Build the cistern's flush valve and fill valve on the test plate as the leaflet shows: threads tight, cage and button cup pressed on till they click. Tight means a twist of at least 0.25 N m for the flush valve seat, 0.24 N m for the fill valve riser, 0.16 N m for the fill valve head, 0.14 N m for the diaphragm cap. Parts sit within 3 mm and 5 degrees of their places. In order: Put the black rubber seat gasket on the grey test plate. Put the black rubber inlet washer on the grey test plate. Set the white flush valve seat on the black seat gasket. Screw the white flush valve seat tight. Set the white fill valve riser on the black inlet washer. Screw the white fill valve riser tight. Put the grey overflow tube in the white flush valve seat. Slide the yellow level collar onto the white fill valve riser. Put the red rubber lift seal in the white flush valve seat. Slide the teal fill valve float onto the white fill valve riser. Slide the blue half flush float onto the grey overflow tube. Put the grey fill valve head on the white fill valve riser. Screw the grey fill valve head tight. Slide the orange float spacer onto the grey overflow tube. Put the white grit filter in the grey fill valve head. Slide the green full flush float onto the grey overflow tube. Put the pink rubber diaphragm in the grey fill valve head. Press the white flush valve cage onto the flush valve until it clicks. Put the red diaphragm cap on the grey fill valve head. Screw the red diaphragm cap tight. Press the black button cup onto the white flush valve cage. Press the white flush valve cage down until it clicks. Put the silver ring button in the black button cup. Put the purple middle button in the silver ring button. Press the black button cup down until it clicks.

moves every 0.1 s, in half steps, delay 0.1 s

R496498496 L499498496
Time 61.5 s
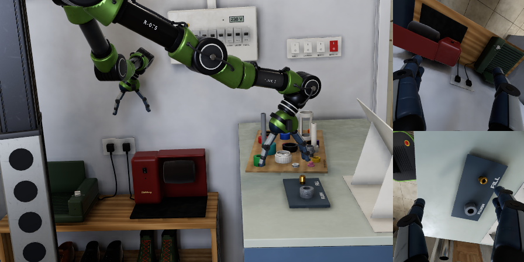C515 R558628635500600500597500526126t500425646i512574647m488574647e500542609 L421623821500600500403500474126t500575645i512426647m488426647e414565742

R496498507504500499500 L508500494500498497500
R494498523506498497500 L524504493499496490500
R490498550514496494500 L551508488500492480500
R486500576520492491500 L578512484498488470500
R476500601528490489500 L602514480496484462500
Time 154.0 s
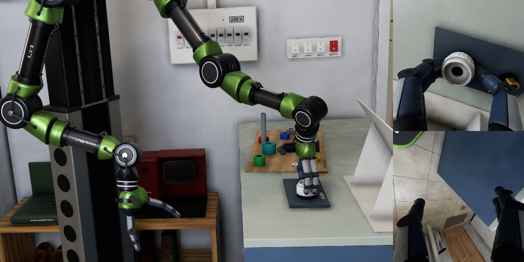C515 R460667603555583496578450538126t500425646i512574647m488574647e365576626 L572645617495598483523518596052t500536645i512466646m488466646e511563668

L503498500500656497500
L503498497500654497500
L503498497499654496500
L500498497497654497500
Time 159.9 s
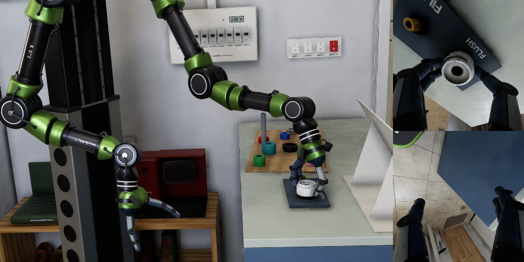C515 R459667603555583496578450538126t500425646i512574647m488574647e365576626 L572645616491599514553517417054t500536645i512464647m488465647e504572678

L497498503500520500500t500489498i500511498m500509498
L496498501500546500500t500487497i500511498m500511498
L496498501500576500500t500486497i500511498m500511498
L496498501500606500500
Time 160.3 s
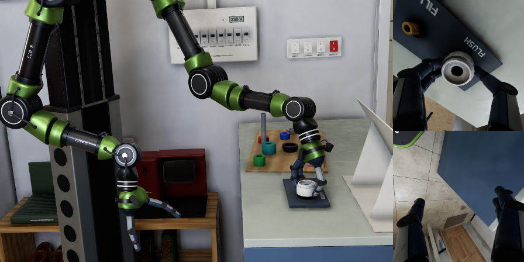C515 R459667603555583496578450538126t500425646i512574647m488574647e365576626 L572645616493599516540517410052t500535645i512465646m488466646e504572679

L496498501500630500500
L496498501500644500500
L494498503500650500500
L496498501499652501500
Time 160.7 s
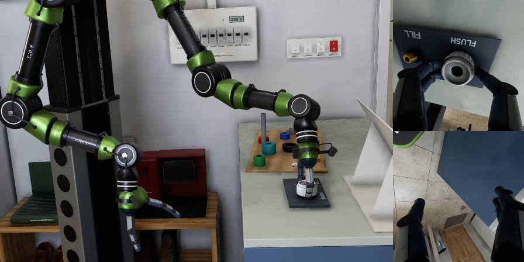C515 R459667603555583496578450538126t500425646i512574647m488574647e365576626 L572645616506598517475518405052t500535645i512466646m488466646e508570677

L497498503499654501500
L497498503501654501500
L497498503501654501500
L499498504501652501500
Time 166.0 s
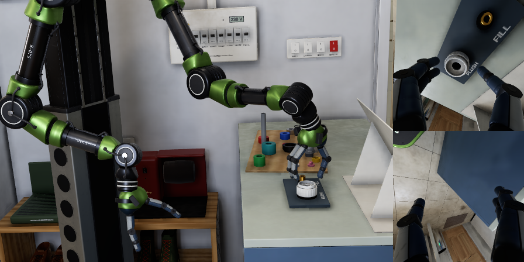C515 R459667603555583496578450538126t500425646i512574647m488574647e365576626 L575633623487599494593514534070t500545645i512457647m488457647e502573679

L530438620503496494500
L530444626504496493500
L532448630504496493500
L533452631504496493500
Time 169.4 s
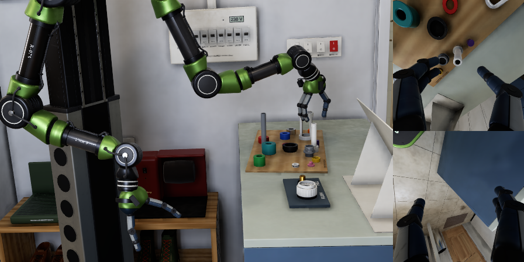C515 R460667603555583496578450538126t500425646i512574647m488574647e365576626 L603618728501600500589500545070t500545645i512457647m488457647e502579712

L497504500t500487501i500512500m500512500
L497508500i500512500m500512500
L497512500t500488500i500512500m500512500
L497524500t500496500i500503500m500503500
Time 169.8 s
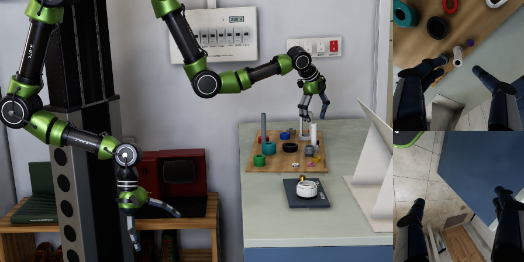C515 R460667603555583496578450538126t500425646i512574647m488574647e365576626 L603619728501600500589500545047t500533646i512468647m488468647e502579712

L497540500499500501500t500490498i500507499m500507499
L497554500t500496500i500503500m500503500
L497562500t500496500i500505500m500505500
L497560500t500495499i500504499m500504499
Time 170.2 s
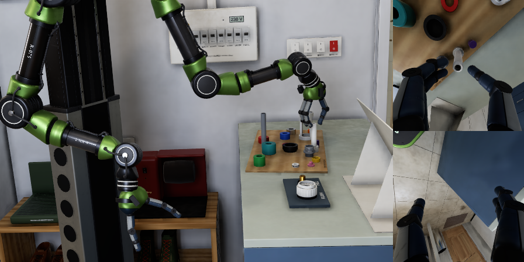C515 R460667603555583496578450538126t500425646i512574647m488574647e365576626 L603627728500600499589501545036t500526645i512473646m488473646e502579712

L497554500t500482493i500514496m500514496
L496536501t500496499i500503500m500503500
Lt500505501i500498501m500499501
Lt500510504i500494502
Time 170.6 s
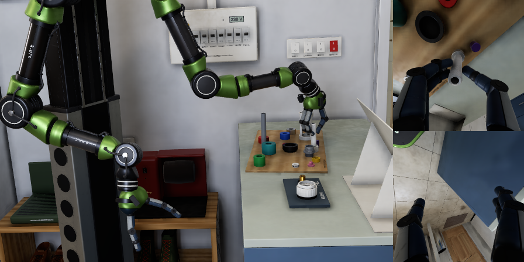C515 R460667603555583496578450538126t500425646i512574647m488574647e365576626 L603634728500600499589501545022t500519643i512479646m488479646e501579712

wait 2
Lt500501500
Lt500496500i500503500m500503500
Lt500495500i500504500m500504500
Lt500495500
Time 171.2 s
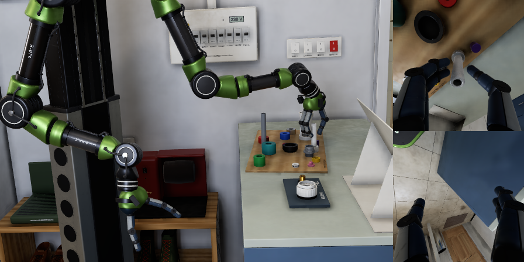C515 R460667603555583496578450538126t500425646i512574647m488574647e365576626 L603634728500600499589500545027t500522646i512478646m488478646e501579712

Lt500495500i500504500m500504500
Lt500495500i500504500m500504500
Lt500495500i500504500m500504500
Lt500495500i500504500m500504500
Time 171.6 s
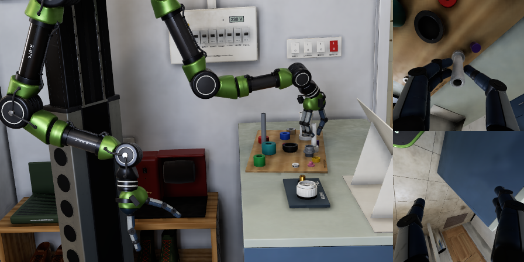C515 R460667603555583496578450538126t500425646i512574647m488574647e365576626 L603634728500600499589500545017t500517646i512482646m488483646e501579712

Lt500495500i500504500m500504500
Lt500495500i500504500m500504500
Lt500500499i500499500m500504500
Lt500496498i500502499m500502499
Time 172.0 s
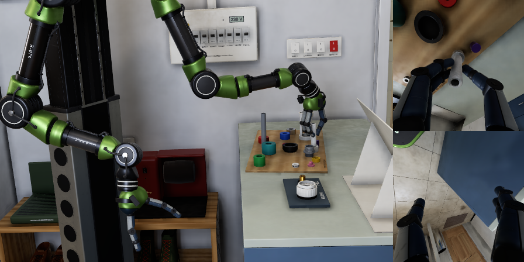C515 R460667603555583496578450538126t500425646i512574647m488574647e365576626 L603634728500600499589500545012t500514646i512484647m488485647e501579712

Lt500491496i500506498m500505498
Lt500487495i500509497m500507497
Lt500491497i500507498m500506498
L497496500
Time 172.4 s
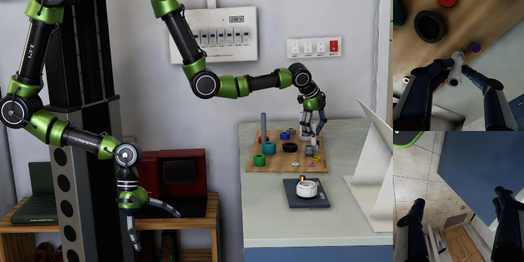C515 R460667603555583496578450538126t500425646i512574647m488574647e365576626 L603634728500600499589501545010t500512645i512484646m488486646e501579712

L497480500i500507498
L499462499
L497438489
L497422475
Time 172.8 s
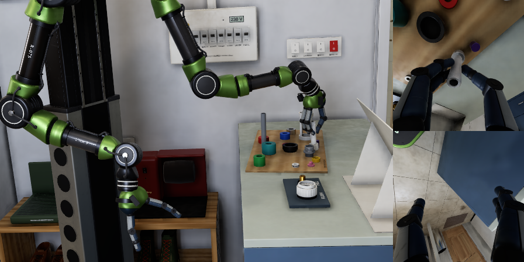C515 R460667603555583496578450538126t500425646i512574647m488574647e365576626 L603630728500600499589500545010t500512645i512484646m488486646e501579712

L494424443
L493438411
L491460381
L490478363501498501500
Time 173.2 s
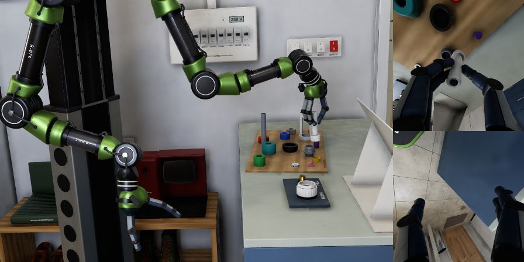C515 R460667603555583496578450538126t500425646i512574647m488574647e365576626 L602619714500600500589500545010t500512645i512484646m488486646e501579709

L491494353501490501500
L492500352500482500500
L494506350500472500500
L495508352500466500500
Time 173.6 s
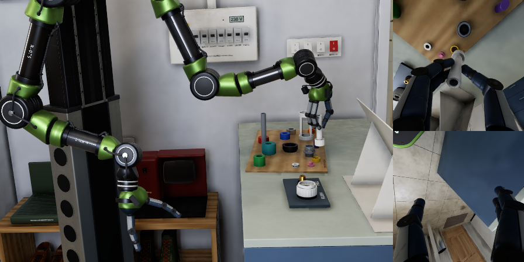C515 R460667603555583496578450538126t500425646i512574647m488574647e365576626 L601619693500600500585500552010t500512645i512484646m488486646e503578702

L497508350500462500500
L498506349500458500500
L498506349500458500500i500508497m500507497
L499504347500456500500t500491497i500509497m500508497
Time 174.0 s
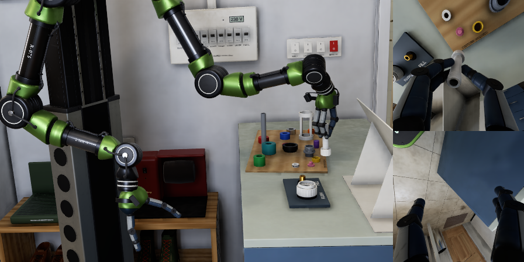C515 R460667603555583496578450538126t500425646i512574647m488574647e365576626 L601621666499600500570500571010t500512645i512484646m488486646e510573691

L501502349500458500500t500491496
L501498352499458499500t500489495i500510496m500509496
L501496357499464499500
L502494367500468500500
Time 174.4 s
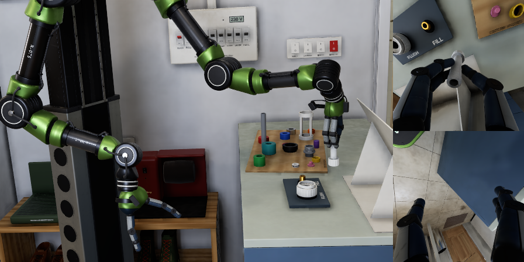C515 R460667603555583496578450538126t500425646i512574647m488574647e365576626 L602622646500600500555500584009t500512645i512485646m488486646e519563677

L502494393500476500500
L501494419500484500500
L498496451
hold
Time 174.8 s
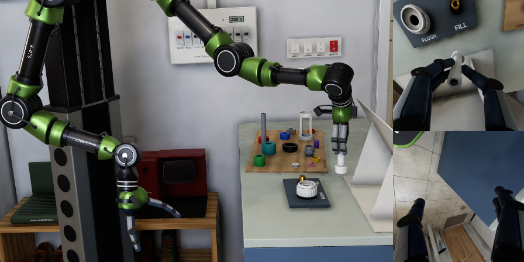C515 R460667603555583496578450538126t500425646i512574647m488574647e365576626 L602621631500600501546500589009t500512645i512485646m488486646e526552666

hold
hold
hold
hold
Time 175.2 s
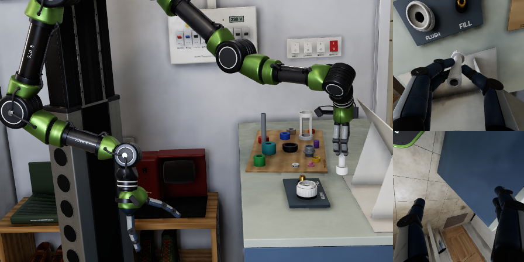C515 R459667603555583496578450538126t500425646i512574647m488574647e365576626 L602621630500600500545500589009t500512645i512485646m488486646e526550665

hold
hold
L500498503
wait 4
B496499500
B484497500
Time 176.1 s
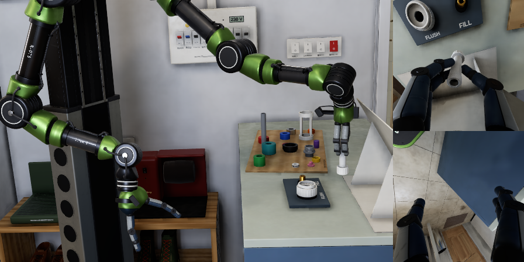C515 R459667604555584496578450538126t500425646i512574647m488574647e364576626 L602622630499600500545500589009t500512645i512485646m488486646e526550665

B468494500
B456492500
B452491500
B455492500
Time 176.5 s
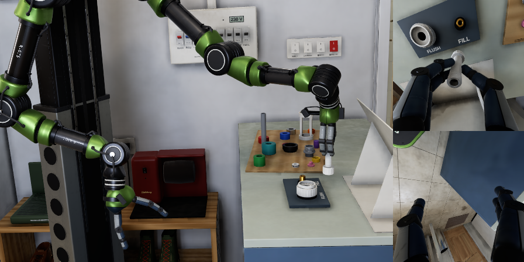C515 R443667611555583496578450538126t500425646i512574647m488574647e348575633 L587621637500600500545500589009t500512645i512485646m488486646e510552673

L500500500 B466494500
B482497500
hold
L517514494
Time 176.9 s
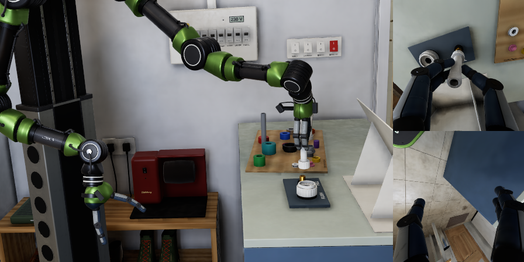C515 R434666615556583496578450538126t500425646i512574647m488574647e341576637 L576620642500600500545500589009t500512645i512485646m488486646e503549676

hold
hold
hold
hold
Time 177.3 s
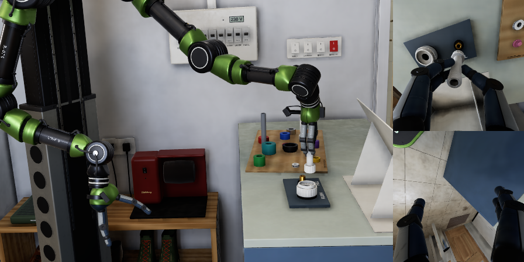C515 R436667614555583496578450538126t500425646i512574647m488574647e341576637 L579622641499600500545500589009t500512645i512485646m488486646e502551677

hold
hold
hold
hold
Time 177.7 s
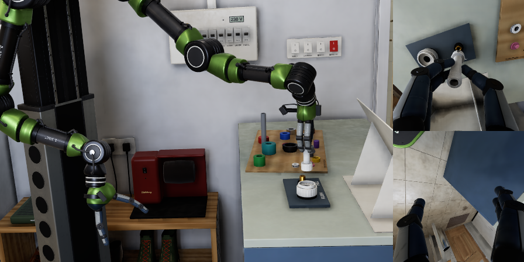C515 R435667614555583496578450538126t500425646i512574647m488574647e341576637 L578621641500600500545500589009t500512645i512485646m488486646e503550676

hold
hold
hold
hold
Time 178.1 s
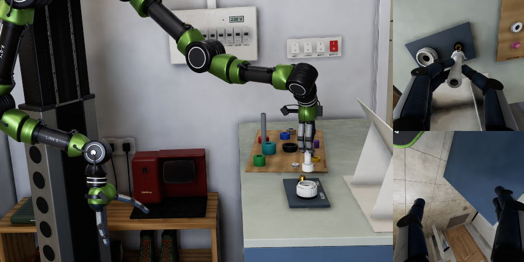C515 R435667615555583496578450538126t500425646i512574647m488574647e341576637 L578621641500600500545500589009t500512645i512485646m488486646e502551677

hold
hold
hold
L497498503
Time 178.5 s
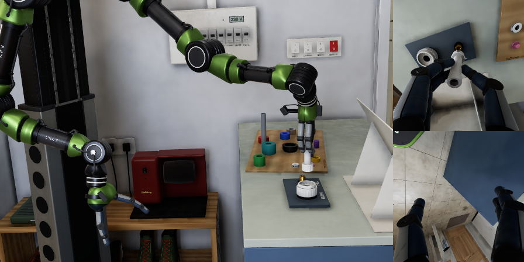C515 R435667614555583496578450538126t500425646i512574647m488574647e341576637 L578621641500600500545500589009t500512645i512485646m488486646e502550677

L490502507497500500500
L483510514493500501500
L480520517492500503500
L480528517492500503500
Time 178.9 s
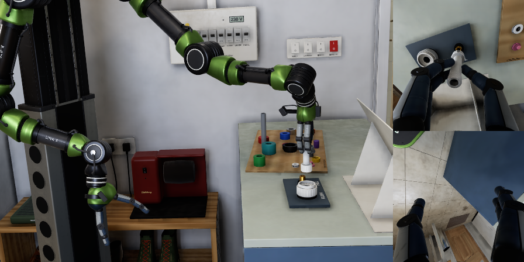C515 R435667615555583496578450538126t500425646i512574647m488574647e341576637 L576623643499600497545503589009t500512645i512485646m488486646e500554679

L486530511
L490528507
L497524503
L497520503
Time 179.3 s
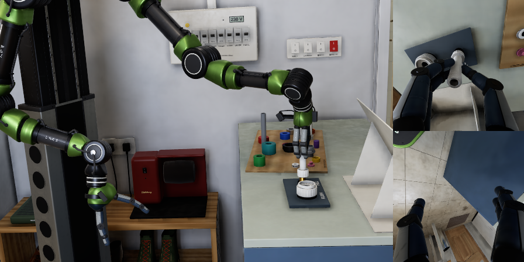C515 R435667615555583496578450538126t500425646i512574647m488574647e341576637 L575628643498600495545505589009t500512645i512485646m488486646e499556680

L499514501
hold
hold
hold
